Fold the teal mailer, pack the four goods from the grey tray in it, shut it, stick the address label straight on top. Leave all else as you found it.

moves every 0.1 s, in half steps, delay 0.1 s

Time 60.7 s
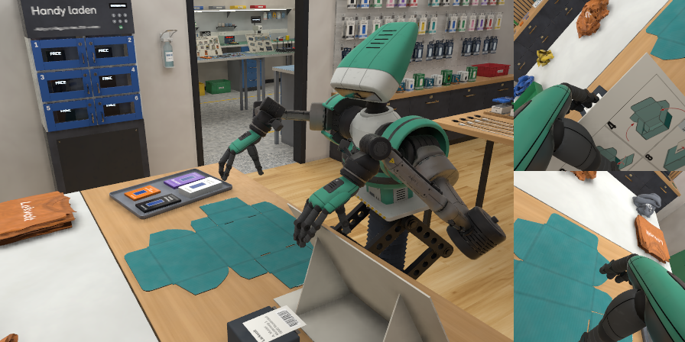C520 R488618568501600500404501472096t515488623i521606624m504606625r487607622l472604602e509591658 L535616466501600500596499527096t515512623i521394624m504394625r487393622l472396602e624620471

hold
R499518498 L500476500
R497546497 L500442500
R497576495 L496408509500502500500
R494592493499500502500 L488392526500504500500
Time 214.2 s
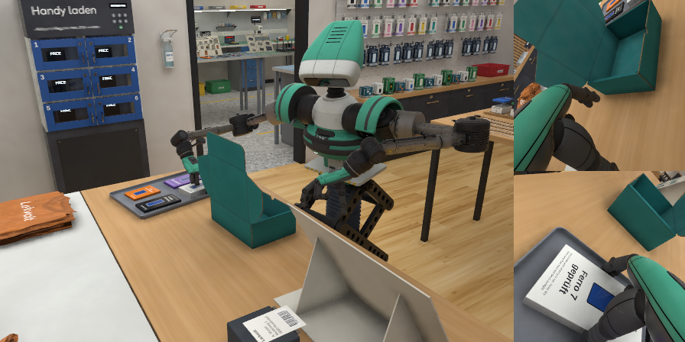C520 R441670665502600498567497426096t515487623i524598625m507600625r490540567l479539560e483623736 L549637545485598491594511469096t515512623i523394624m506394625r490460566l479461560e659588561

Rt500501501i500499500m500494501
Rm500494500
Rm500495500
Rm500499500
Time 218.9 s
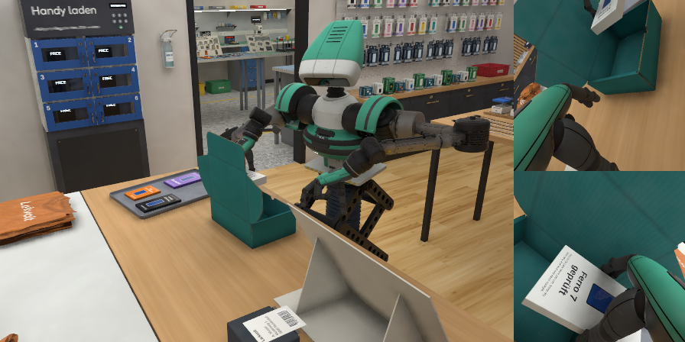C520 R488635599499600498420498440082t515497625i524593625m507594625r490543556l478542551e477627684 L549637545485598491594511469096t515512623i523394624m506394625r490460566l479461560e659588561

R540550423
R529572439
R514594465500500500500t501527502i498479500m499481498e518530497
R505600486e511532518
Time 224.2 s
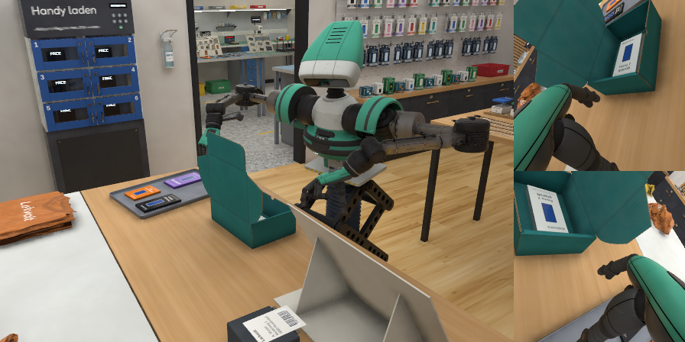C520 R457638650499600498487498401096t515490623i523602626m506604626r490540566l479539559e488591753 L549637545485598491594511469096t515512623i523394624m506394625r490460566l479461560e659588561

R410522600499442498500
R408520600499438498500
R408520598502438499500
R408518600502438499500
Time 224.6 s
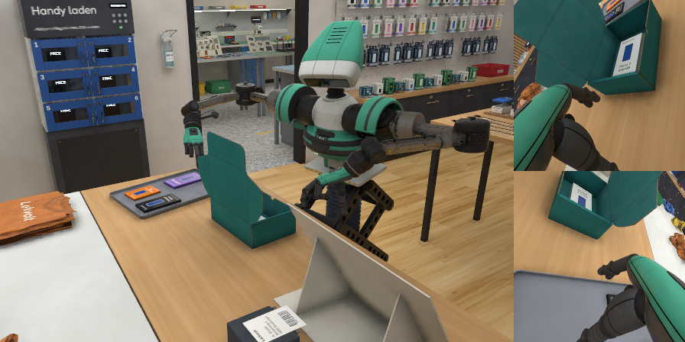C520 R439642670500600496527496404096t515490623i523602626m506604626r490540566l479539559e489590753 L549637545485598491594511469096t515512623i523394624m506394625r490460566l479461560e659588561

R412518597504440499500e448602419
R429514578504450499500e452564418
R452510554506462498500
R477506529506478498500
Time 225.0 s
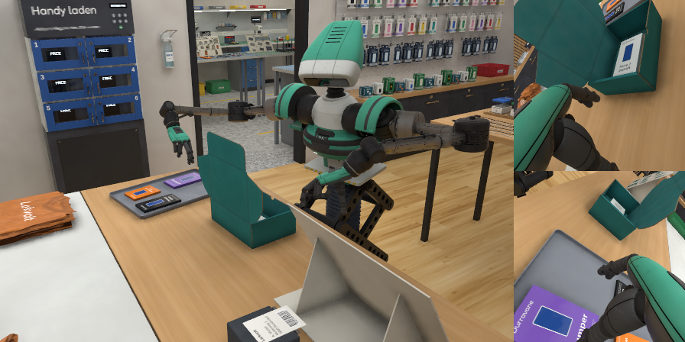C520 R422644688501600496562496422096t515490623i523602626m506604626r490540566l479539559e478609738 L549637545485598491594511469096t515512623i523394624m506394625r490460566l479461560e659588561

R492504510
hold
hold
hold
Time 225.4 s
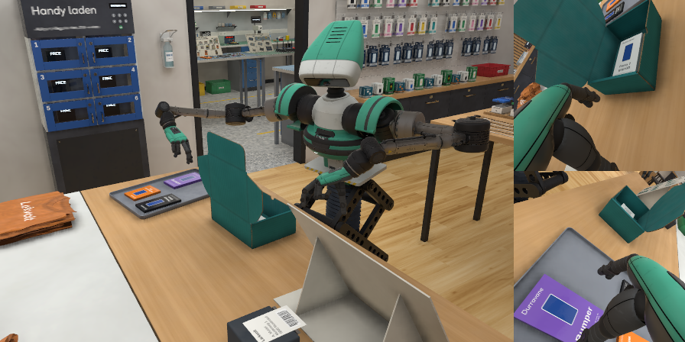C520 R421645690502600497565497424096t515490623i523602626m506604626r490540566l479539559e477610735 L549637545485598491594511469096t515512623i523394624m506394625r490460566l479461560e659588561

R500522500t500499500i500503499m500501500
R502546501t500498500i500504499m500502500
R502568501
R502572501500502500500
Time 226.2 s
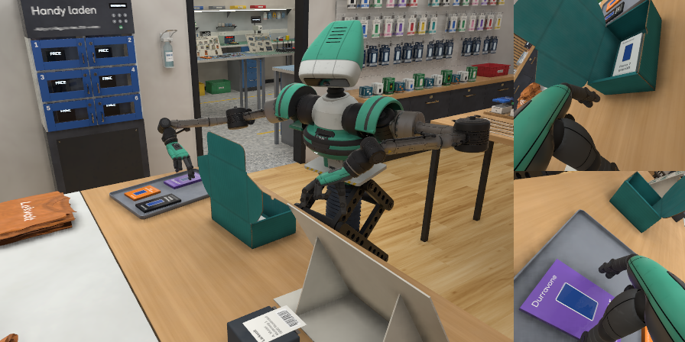C520 R421664690502600498565497424096t515488623i523606624m506606626r490540566l479539559e478614735 L549637545485598491594511469096t515512623i523394624m506394625r490460566l479461560e659588561

R500534500
R500528500
R500516500
hold
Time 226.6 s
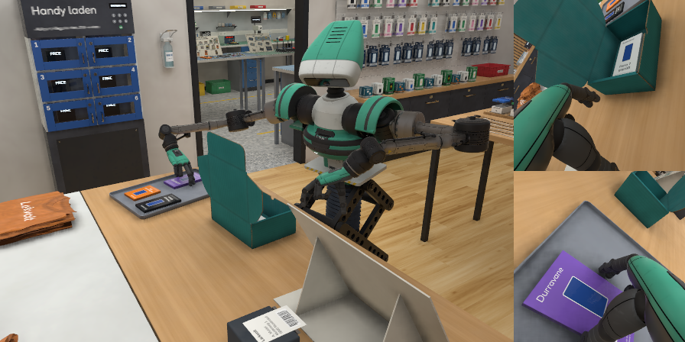C520 R421670690502600498565497424096t515488623i523606624m506606625r490540566l479539559e479617734 L549637545485598491594511469096t515512623i523394624m506394625r490460566l479461560e659588561

hold
hold
Rt500507501i500492501m500495500
hold
Rt500508501i500493500
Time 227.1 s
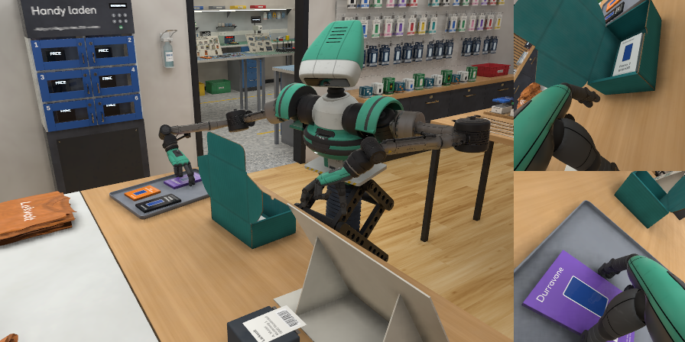C520 R421670690502600497565497424096t515490623i523599625m506605625r490540566l479539559e479617734 L549637545485598491594511469096t515512623i523394624m506394625r490460566l479461560e659588561

Ri500495500m500494500
Rt500504501i500494500
Rt500500501i500499500m500494500
Rm500493501
Rm500493501
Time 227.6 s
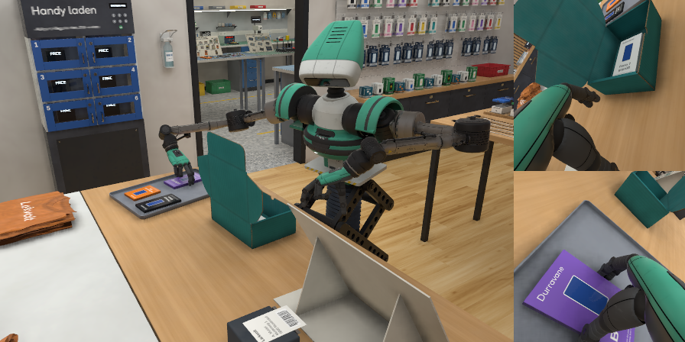C520 R421670690502600498565497424093t515491623i523596625m506601624r490540566l479539559e479617734 L549637545485598491594511469096t515512623i523394624m506394625r490460566l479461560e659588561

Rt500501501m500493501
hold
Rm500494501
hold
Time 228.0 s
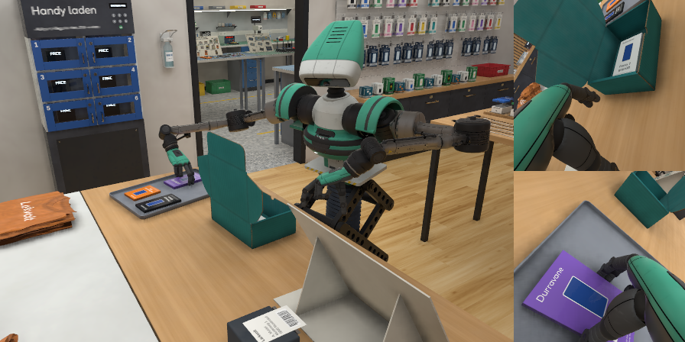C520 R421670690502600497565497424092t515490624i523596625m506597625r490540566l479539559e479617734 L549637545485598491594511469096t515512623i523394624m506394625r490460566l479461560e659588561

Rt500501500m500495500
Rm500495500
Rm500495500
Rt500502501m500494501
hold
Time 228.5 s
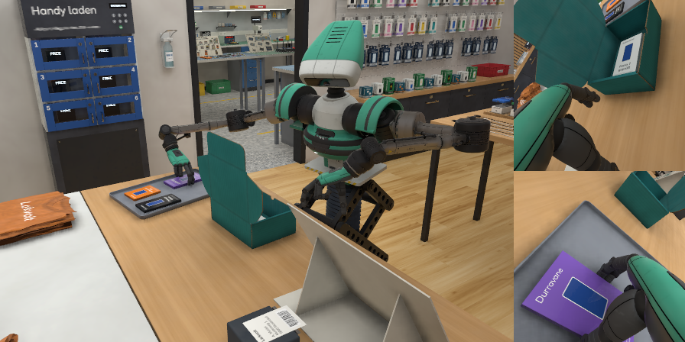C520 R421670690502600497565497424091t515489623i523596625m506594625r490540566l479539559e479617734 L549637545485598491594511469096t515512623i523394624m506394625r490460566l479461560e659588561

hold
Rm500495500
Rt500499500
Rm500495500
Rt500510503i500493501r500500499
Rt500523504i500487501m500489499r500500497l500500498
Rt501535504i499483501m500483499l501500497
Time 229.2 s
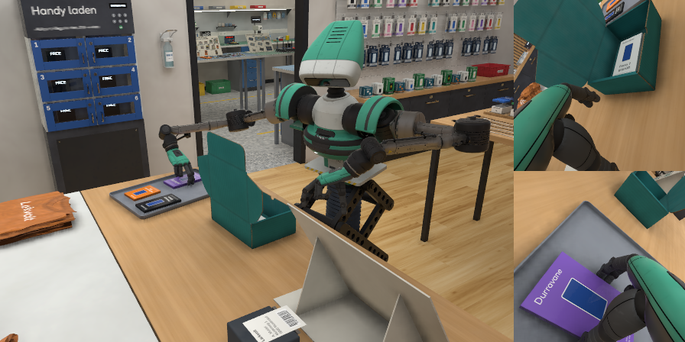C520 R421670690502600497565497424089t515489624i523594625m506592625r490540566l479539559e479617734 L549637545485598491594511469096t515512623i523394624m506394625r490460566l479461560e659588561

R501500502m500483498r500500497
R501488502t501534503i499483500m499481498r500500497l501501497
R500468500r500500497
R500442500r500500497l500500498
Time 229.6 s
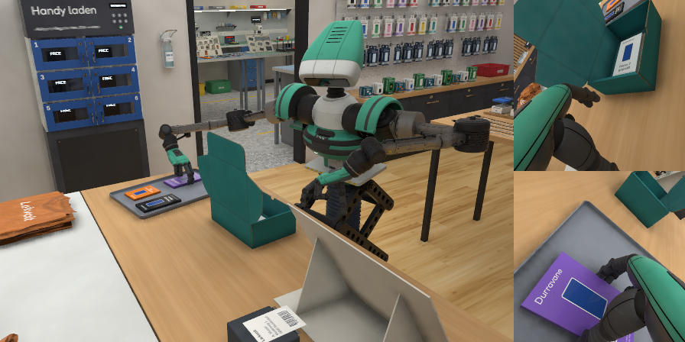C520 R421669690502600498565497424084t515493625i523591626m506591625r490540562l479540555e479616734 L549637545485598491594511469096t515512623i523394624m506394625r490460566l479461560e659588561

R502428499r500500497l500500498
R500426500
R500442500m500482498r500501498l500501498
R500468500
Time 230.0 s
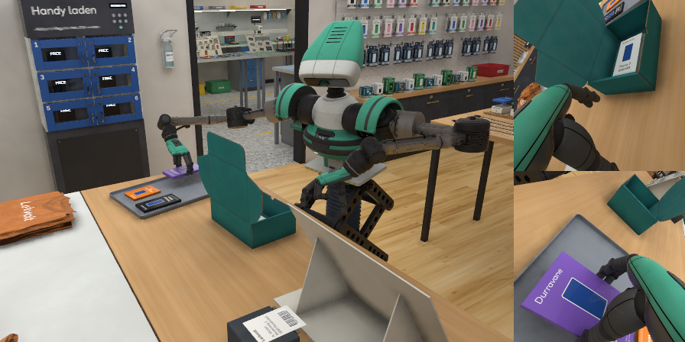C520 R421655690502600498565497424083t515493624i523591626m506591625r491540558l479540553e478612736 L549637545485598491594511469096t515512623i523394624m506394625r490460566l479461560e659588561

hold
Rr499501499l500501499
hold
R500498500
Rt501533503r500501499
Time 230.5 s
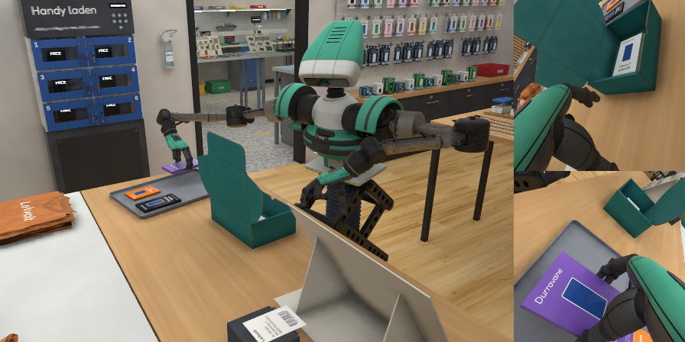C520 R421653690502600498565497424083t515493624i523591626m506591625r490541557l478542551e478612736 L549637545485598491594511469096t515512623i523394624m506394625r490460566l479461560e659588561

hold
R513500486500504500500e508492516
R536498462501512502500
R560494437501528502500
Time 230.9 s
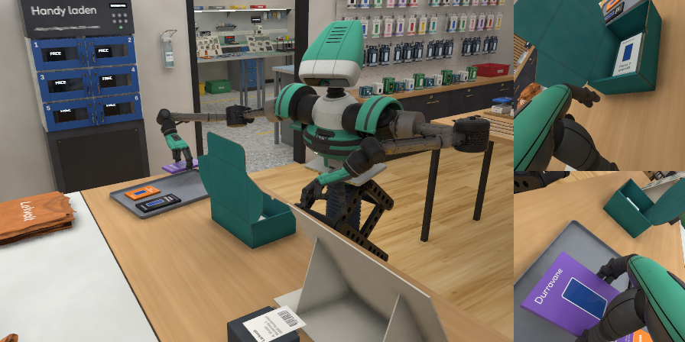C520 R423653688502600498563497423084t515493624i523591626m506591625r490542556l478542551e479611739 L549637545485598491594511469096t515512623i523394624m506394625r490460566l479461560e659588561

R578492418498546501500
R587486407498560501500
R590478402498564499500
R590468402496564499500
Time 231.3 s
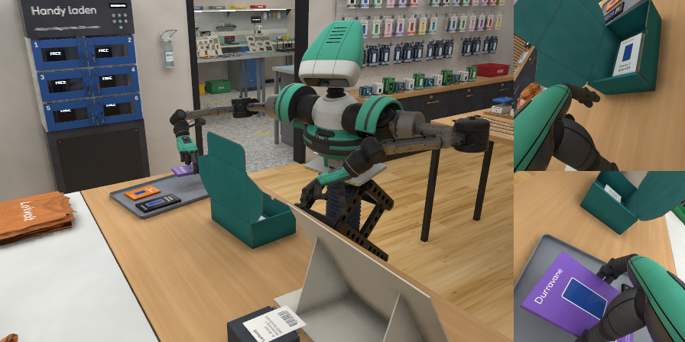C520 R438651672500600499535499406083t515493624i523591626m506591625r490542556l478542551e487596751 L549637545485598491594511469096t515512623i523394624m506394625r490460566l479461560e659588561

R586462403496564499500e523414519
R575460414496558499500e512454505
R555466432496544499500e501478498
R540474446496534501500e494496493
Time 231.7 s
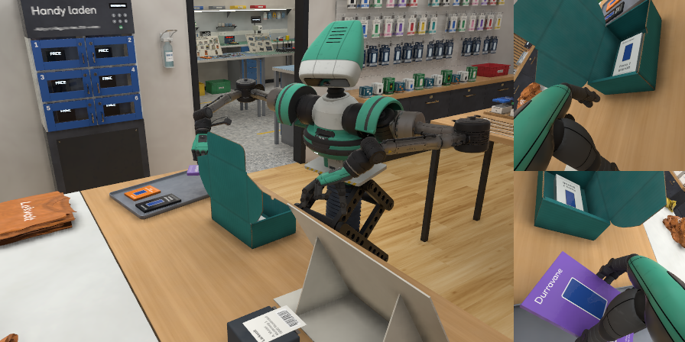C520 R452645656500600499499499400083t515493624i523591626m506591625r490542556l478542551e489585753 L549637545485598491594511469096t515512623i523394624m506394625r490460566l479461560e659588561

R535480454498528501500e485536489
R533476452498530501500e479614483
R532478448498534499500e475666459
R535480435498538501500
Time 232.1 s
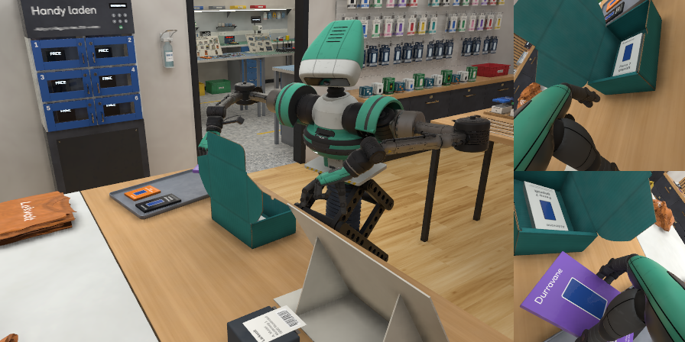C520 R460640646500600498477498403083t515493624i523591626m506591625r490542556l478542551e487593752 L549637545485598491594511469096t515512623i523394624m506394625r490460566l479461560e659588561

R537476428498540501500
R548480413500546500500
R558480398500556500500
R568484389500562500500
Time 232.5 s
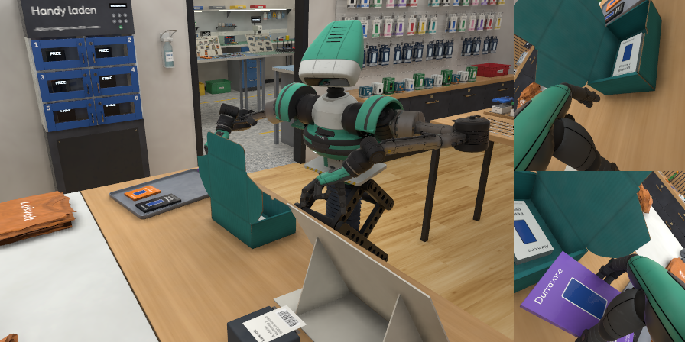C520 R468636630500600498447498415083t515493624i523591626m506591625r490542556l478542551e478624725 L549637545485598490594511469096t515512623i523394624m506394625r490460566l479461560e659588561

R575486390500562500500
R577494391501548502500t500532503r500501500
R577498391501528502500e499478345
R569512391501512502500e505466377
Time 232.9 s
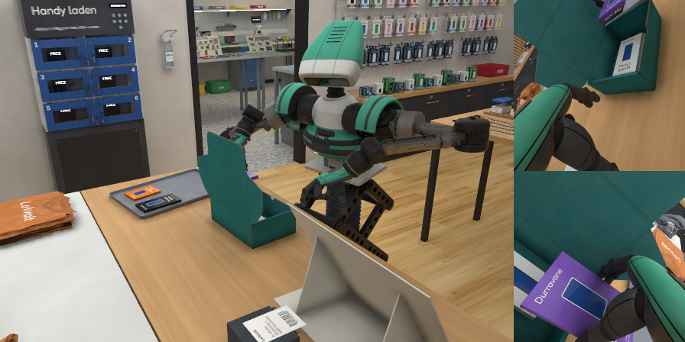C520 R483634608498600498419498441083t515493624i523591626m506591625r490543556l478542551e476628689 L549637545485598491594511469096t515512623i523394624m506394625r490460566l479461560e659588561

R559526394e518478396
R545560412e529510430
R529590439e529528468
R512600468e519536501
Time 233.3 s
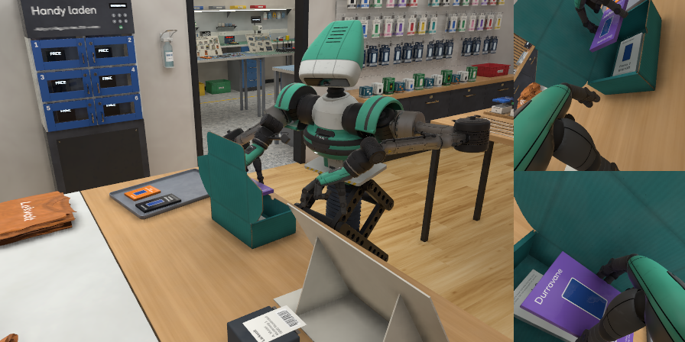C520 R493640590497600499417497444083t515493624i523591626m506591625r490543556l478542551e479625675 L549637545485598491594511469096t515512623i523394624m506394625r490460566l479461560e659588561

R503590489
R498572499
R498556501
R500538500
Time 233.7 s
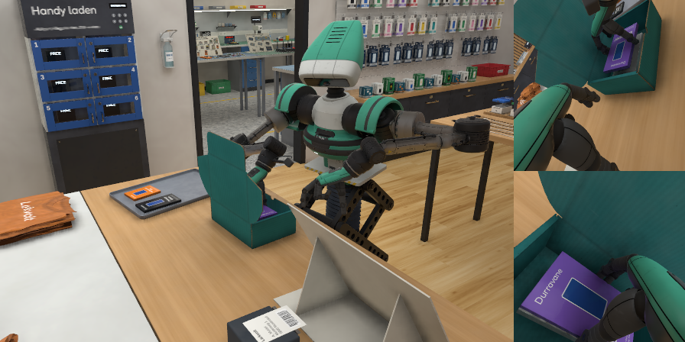C520 R494657586497600499417497444083t515493624i523591626m506591625r490543556l478542551e482632676 L549637545485598491594511469096t515512623i523394624m506394625r490460566l479461560e659588561

R501524502t500527503i499486500m500485498
R499512502t500511502i500494500m500494499
Rt500499500i500501500m500501500
hold
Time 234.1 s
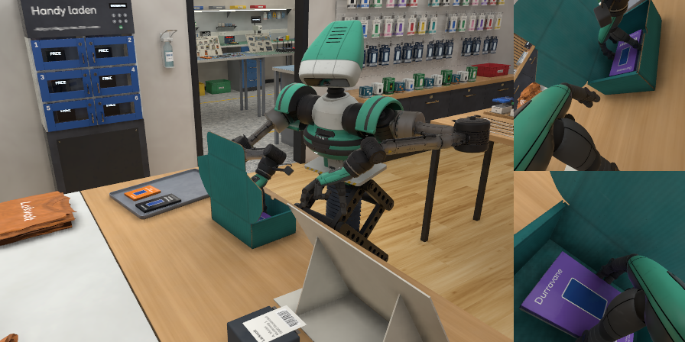C520 R494663586498600498417497444084t515492624i523591626m506591625r490543556l478542551e483634678 L549637545485598491594511469096t515512623i523394624m506394625r490460566l479461560e659588561

Rt500499500i500502500m500502500
Rt500499500i500502500m500502500
Ri500505500m500505500
Rt500499500i500509500m500511500r500498504l500500503
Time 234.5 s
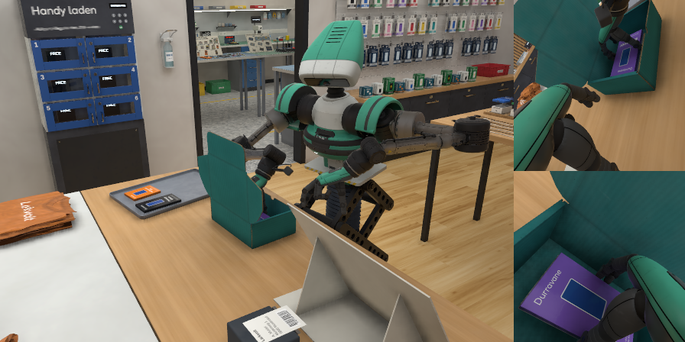C520 R494663586498600498417497444090t515489623i524594626m506594625r490543556l478542551e483634678 L549637545485598491594511469096t515512623i523394624m506394625r490460566l479461560e659588561

Rr500499503l500499504
Rt500499500i500505499r500498507l501498506
hold
Rt500501500r500499505l500500502
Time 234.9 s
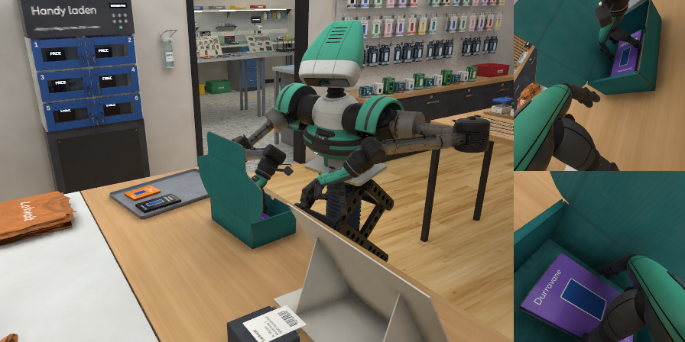C520 R494663586498600498417497444096t515488623i524603625m506604625r490541562l479540556e483634678 L549637545485598491594511469096t515512623i523394624m506394625r490460566l479461560e659588561

Rl500500502
hold
hold
Rl500499501
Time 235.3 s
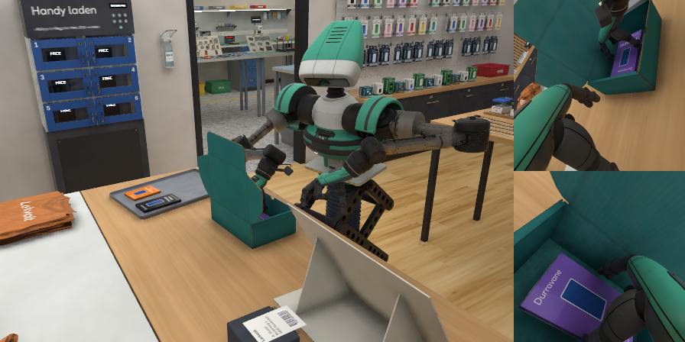C520 R494663586498600498417497444096t515490623i524603625m506604625r490540566l478539560e483634678 L549637545485598491594511469096t515512623i523394624m506394625r490460566l479461560e659588561

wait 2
R500486500
R500466500
R502432501
R505404503e487462474
